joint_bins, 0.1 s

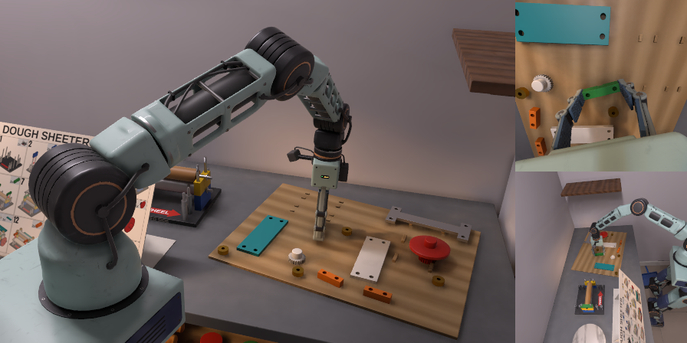R joints 23 66 24 65 -26 54 -105, 652 -109 838, 0 1 -100, 95 32 0, 75. Torso joints 408. Base. Camera -392 -474 1509, 80 41 -44, 47 -88 2

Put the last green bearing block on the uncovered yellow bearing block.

128 120 130 131 130 133 129 121 128 128 128 128
